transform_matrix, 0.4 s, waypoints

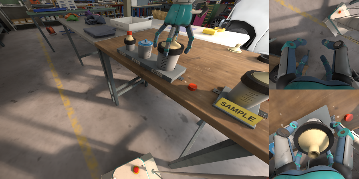R 446 -295 107, 0 0 -100, -63 78 0, 108, tips 0 -61 123, 60 0 123, 0 60 123, -61 0 124. L 350 380 218, 0 0 -100, 0 -100 0, 58, tips 0 35 123, 35 0 123, 0 -36 123, -36 0 123. Base. Head -21 46. Camera 151 -29 248, 65 -25 -72, -36 -93 0
right matrix: -0.776 -0.630 -0.003 0.446 -0.630 0.776 0.000 -0.295 0.002 0.002 -1.000 0.107; gripper: 0.108; thumb: 0.000 -0.061 0.123; index: 0.060 0.000 0.123; middle: 0.000 0.060 0.123; ring: -0.061 0.000 0.124
left matrix: 1.000 -0.001 -0.001 0.350 -0.001 -1.000 -0.003 0.380 -0.001 0.003 -1.000 0.218; gripper: 0.058; thumb: 0.000 0.035 0.123; index: 0.035 0.000 0.123; middle: 0.000 -0.036 0.123; ring: -0.036 0.000 0.123
base: 0.000 0.000 0.000
head: -0.367 0.804

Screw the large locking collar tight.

right matrix: 0.004 -1.000 0.001 0.445 -1.000 -0.004 0.004 -0.295 -0.004 -0.001 -1.000 0.107; gripper: 0.109; index: 0.061 0.000 0.123; middle: 0.000 0.061 0.123; ring: -0.060 0.000 0.124
left matrix: 1.000 0.000 -0.001 0.350 0.000 -1.000 0.000 0.381 -0.001 0.000 -1.000 0.217; gripper: 0.057; thumb: 0.000 0.035 0.124; middle: 0.000 -0.035 0.123; ring: -0.036 0.000 0.124
